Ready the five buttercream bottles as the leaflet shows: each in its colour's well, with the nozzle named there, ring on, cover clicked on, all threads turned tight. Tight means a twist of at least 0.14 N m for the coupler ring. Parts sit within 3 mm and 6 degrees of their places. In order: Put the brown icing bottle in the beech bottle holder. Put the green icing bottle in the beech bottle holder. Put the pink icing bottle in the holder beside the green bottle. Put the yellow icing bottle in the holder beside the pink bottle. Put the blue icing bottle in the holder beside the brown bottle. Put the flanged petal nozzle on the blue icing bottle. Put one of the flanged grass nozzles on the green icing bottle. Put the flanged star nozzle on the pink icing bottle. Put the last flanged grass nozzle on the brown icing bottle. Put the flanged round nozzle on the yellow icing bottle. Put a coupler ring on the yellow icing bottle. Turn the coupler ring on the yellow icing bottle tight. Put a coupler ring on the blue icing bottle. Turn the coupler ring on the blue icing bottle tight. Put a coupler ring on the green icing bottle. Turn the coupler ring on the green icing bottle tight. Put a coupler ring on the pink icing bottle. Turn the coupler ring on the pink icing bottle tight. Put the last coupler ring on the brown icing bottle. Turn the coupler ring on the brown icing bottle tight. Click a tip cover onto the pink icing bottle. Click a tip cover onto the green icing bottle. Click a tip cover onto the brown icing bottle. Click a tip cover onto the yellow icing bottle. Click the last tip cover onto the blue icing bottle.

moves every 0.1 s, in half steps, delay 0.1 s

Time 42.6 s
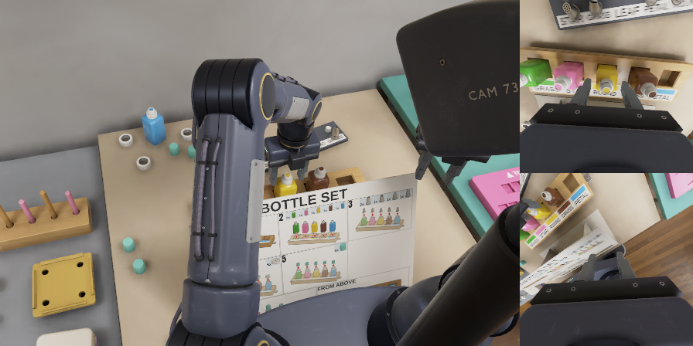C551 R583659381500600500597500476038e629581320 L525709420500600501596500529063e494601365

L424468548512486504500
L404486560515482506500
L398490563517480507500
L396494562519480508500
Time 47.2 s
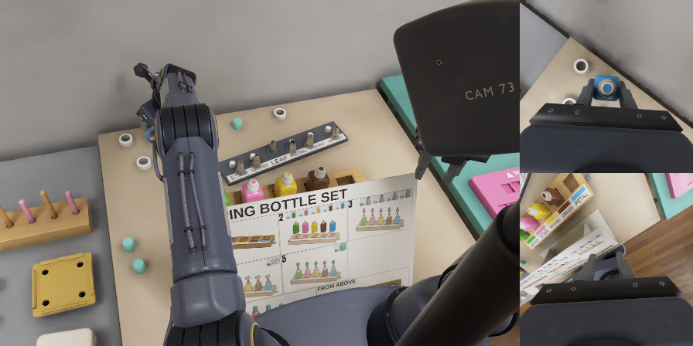C551 R582659381500600500597500476038e629582320 L442720471463587534567500574042e478633381

L574440476500536500500
L595452472500544500500
L602460471498550499500e499428463
L608468468498554499500e492440464
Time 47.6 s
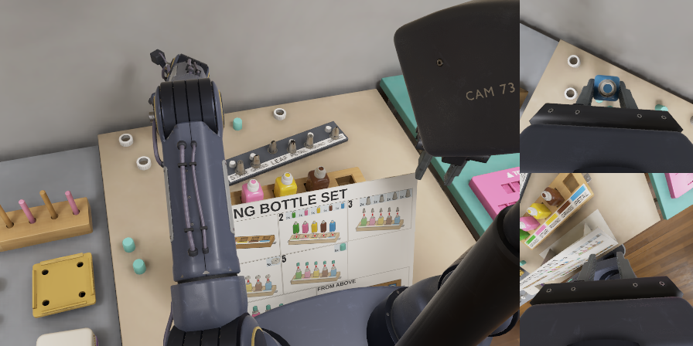C551 R583659381500600500597500476038e629582320 L461708466475586543587500550042e480616374

L611470467500554500500
L612474465501554498500
L612474465501554498500
L610474464498556499500
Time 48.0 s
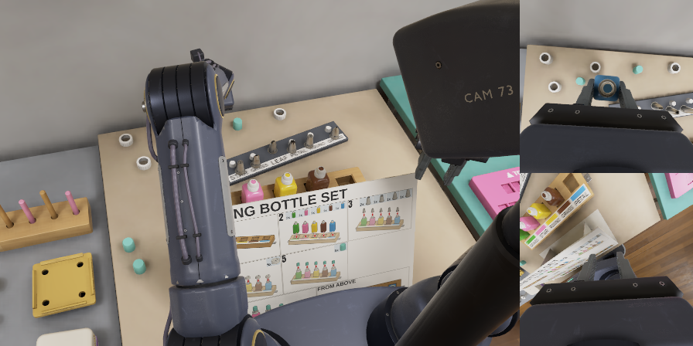C551 R583659381500600500597500476038e629582320 L484703459494586550599500513042e479606367

L612472465500556500500
L611472462500556500500
L612474461500554500500
L612474461498554499500
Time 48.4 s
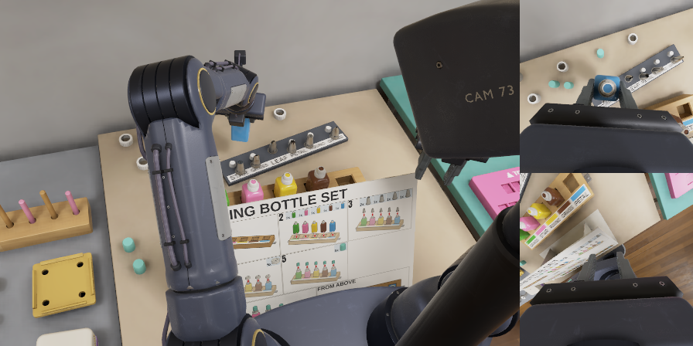C551 R582659381500600500597500476038e629582320 L505698453511586549597501478042e476602363

L612474461498556499500
L609474461501556498500
L612474461501556498500
L610474460500554500500
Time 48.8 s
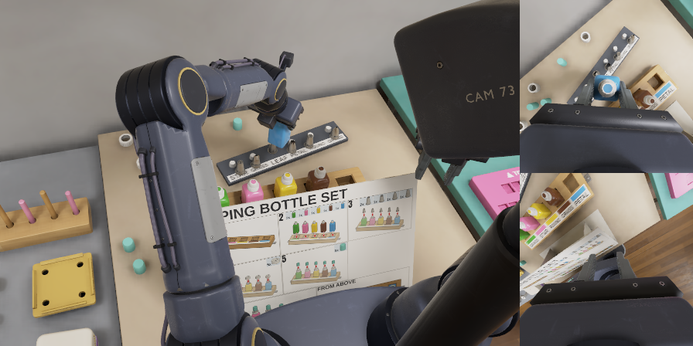C551 R582659381500600500597500476038e629582320 L528693445529586541581500442042e473604364

L609474459498554499500
L607484458498554499500
L598498462501550498500
L587520465501544498500
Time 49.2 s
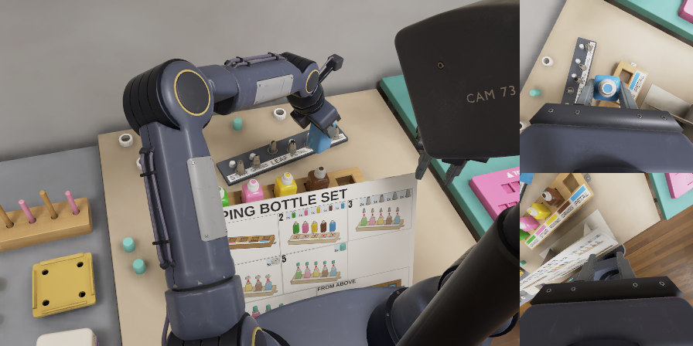C551 R583659381500600500597500476038e629582320 L551689437542587526553500415042e477610369

L568536471500536500500
L549550476500526500500e519550533
L534556484501516498500
L519560490501510498500
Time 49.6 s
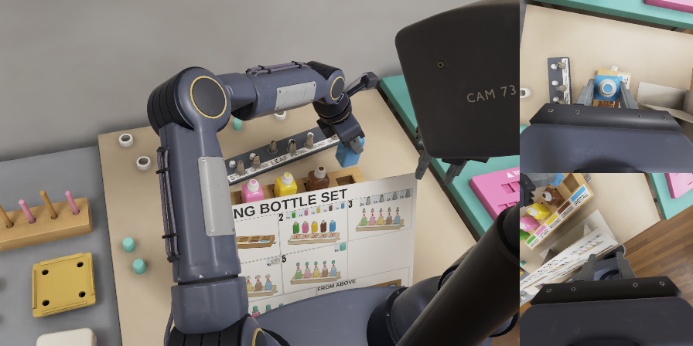C551 R583659381500600500597500476038e629582320 L564698432547587516532500405042e481620376

L510556494
L502548496500502500500
L499540497
L496520498
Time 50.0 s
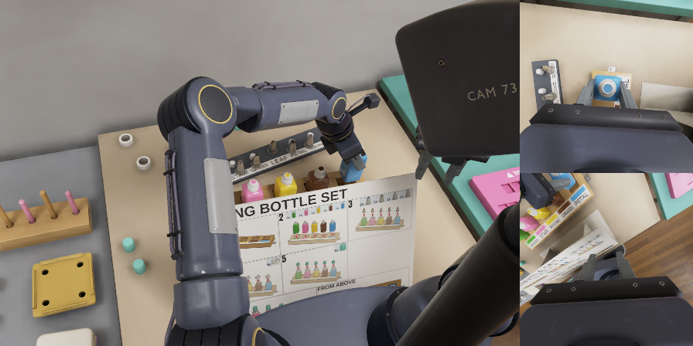C551 R583659381500600500597500476038e629582320 L566709431548587514528500404042e482626379

L497506496
hold
hold
hold
L499516497
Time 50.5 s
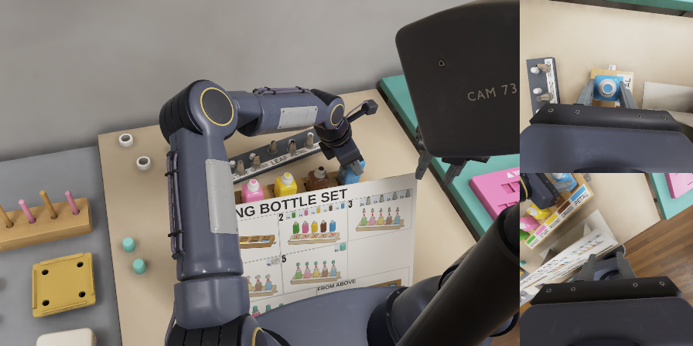C551 R583659381500600500597500476038e629582320 L566711431548587514528500404042e483626379

L498536495
L498546495
L497542496
L499526497
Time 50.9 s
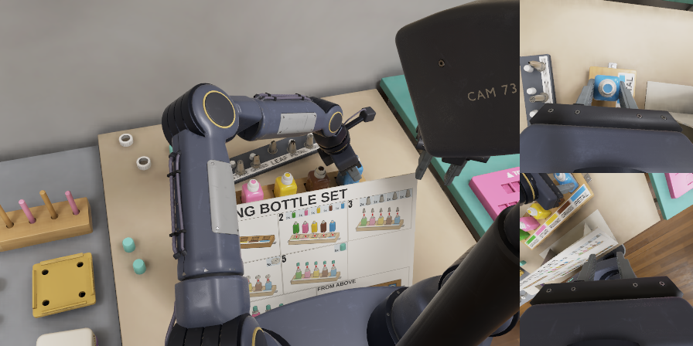C551 R583659381500600500597500476038e629582320 L566719431548587514528500404042e484631381

hold
hold
L499498497500500500513
hold
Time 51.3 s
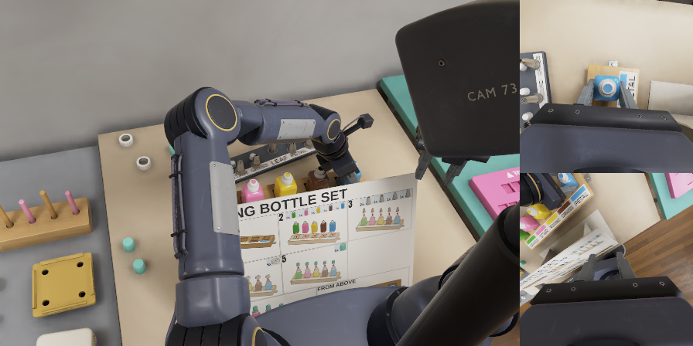C551 R583659381500600500597500476038e629582320 L566721431548587514528500404042e484631381

hold
hold
hold
hold
L498472499
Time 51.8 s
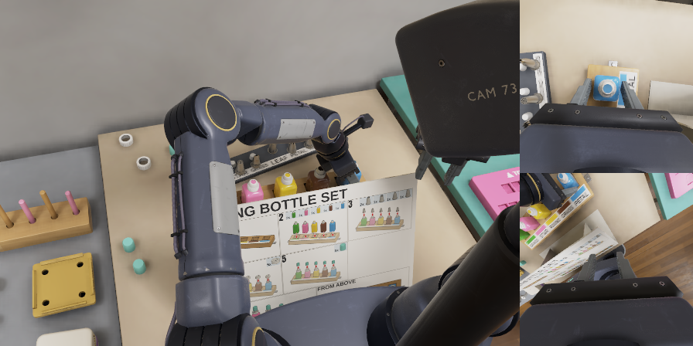C551 R583659381500600500597500476038e629582320 L566721431548587514528500404055e484631381

L498442499
L499416497
L498410495
L496404495
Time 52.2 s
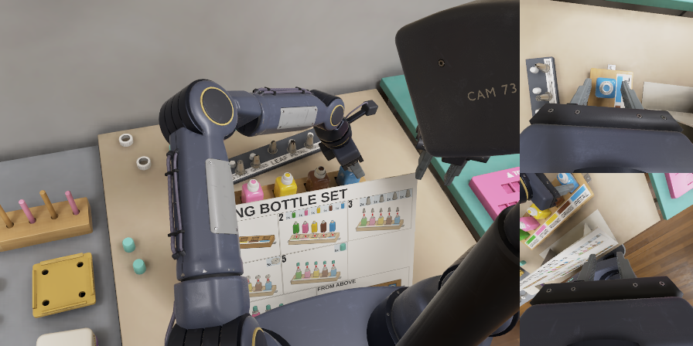C551 R583659381500600500597500476038e629582320 L566704431548587514528500404055e482623378

L495404493
L491404486501500503500
L486406476499498506500
L476408464498498508500e482444461
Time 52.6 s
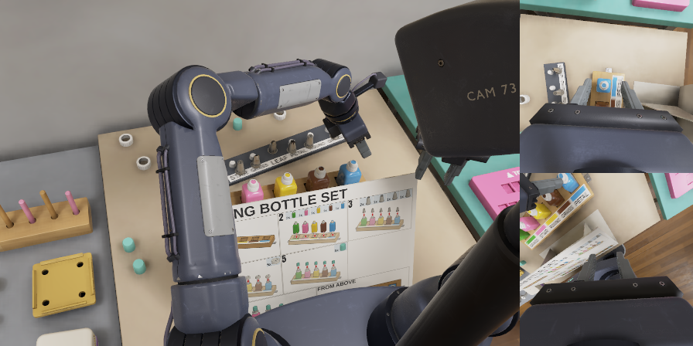C551 R583659381500600500597500476038e629582320 L564687428546588514529500404055e480611371

L467416452497496510500
L456428438496494512500
L450438425494494515500
L441454416492492519500
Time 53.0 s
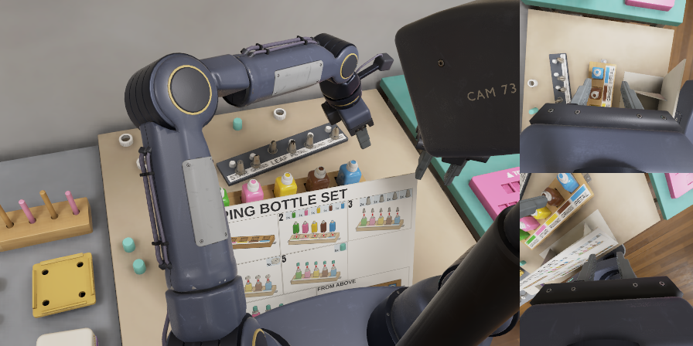C551 R583659381500600500597500476038e629582320 L556671416538591514533500405055e475598360

L437466411492492519500
L433474405491492520500
L431476401491490520500
L432476402491490520500
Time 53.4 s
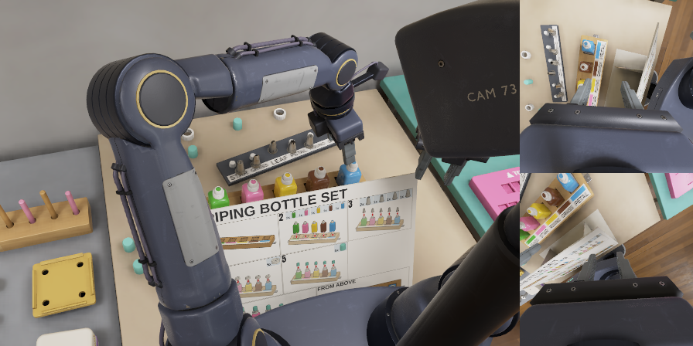C551 R583659381500600500597500476038e629581321 L541665395523597511540501408055e470587344

L432476402490490519500
L434476403490492519500
L436478409490492519500
L439480410491492518500
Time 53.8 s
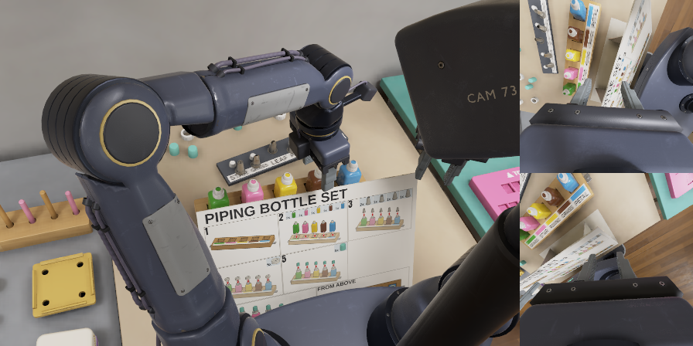C551 R582659381500600500597500476038e629581321 L530660378511599506544500410055e466580326

L443486417491492518500
L453496431492494514500
L466504450493496510500
L481506472
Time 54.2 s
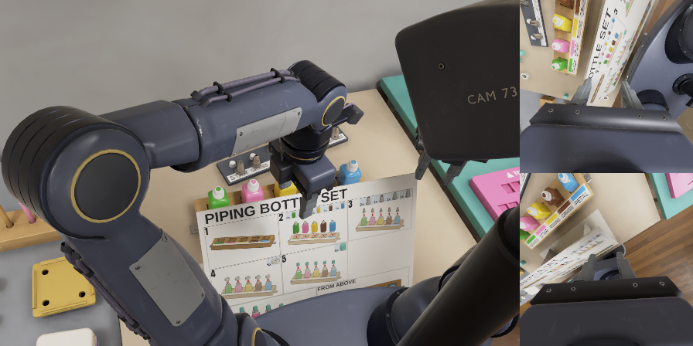C551 R582659380500600500597500476038e629581321 L520659364501600501548500413055e465577312

hold
L499500497499500502500
hold
hold
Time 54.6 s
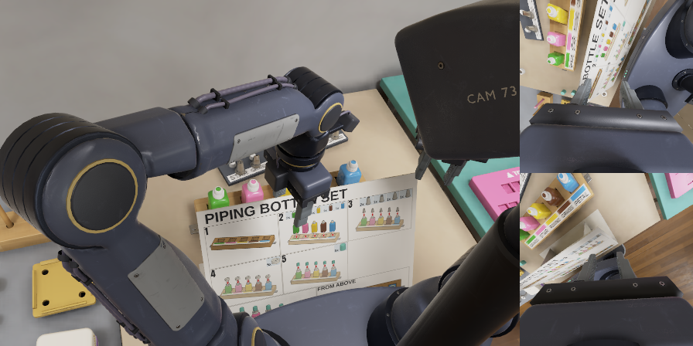C551 R582659381500600500597500476038e629581321 L519659363500600500549500413055e465577312

R480502516
R457506538
R436518556
R426532565
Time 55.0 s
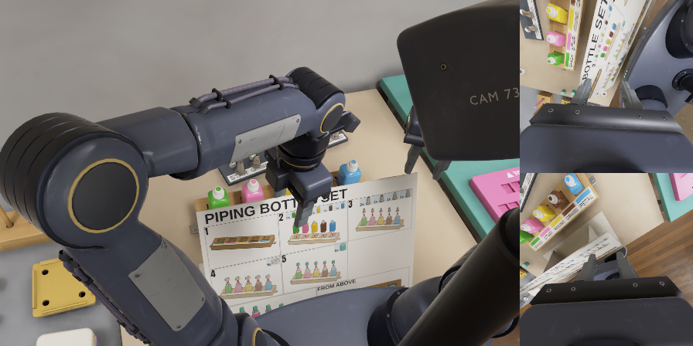C551 R573662389500600500597500476038e622578330 L519659363500600500549500413055e465577312

R423542567
R421548571
R421548571
R421548571
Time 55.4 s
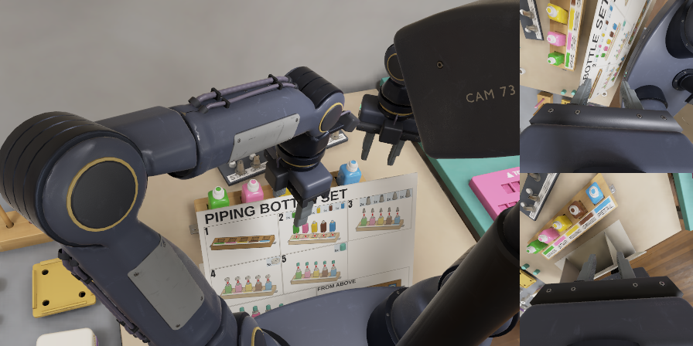C551 R559670402500600499597499477038e605576351 L519659363500600500549500413055e465577312

R424548570
R421548571
R421548571
R424548570
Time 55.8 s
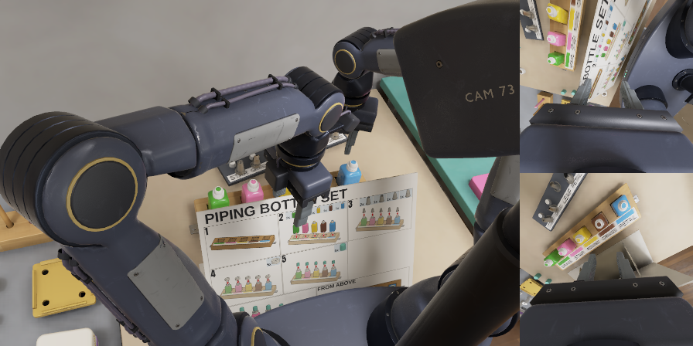C551 R542680417500600499597499476038e588582368 L519659363500600500549500413055e465577312

R423548572
R424546570
R421548571
R422552569
